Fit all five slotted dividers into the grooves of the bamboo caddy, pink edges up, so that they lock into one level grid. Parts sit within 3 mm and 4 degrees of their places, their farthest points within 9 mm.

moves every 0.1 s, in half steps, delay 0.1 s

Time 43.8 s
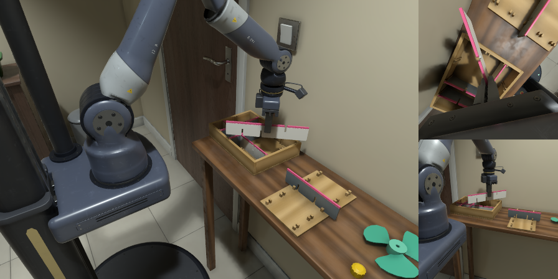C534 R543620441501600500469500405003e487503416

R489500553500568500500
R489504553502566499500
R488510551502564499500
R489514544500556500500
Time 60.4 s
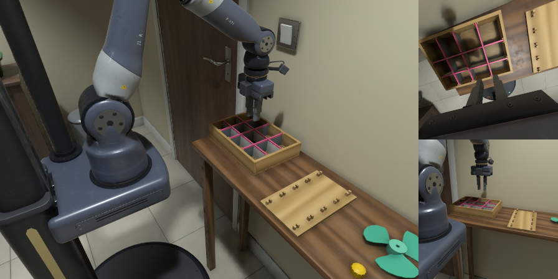C534 R531607439500600501550501414024e473494410

done
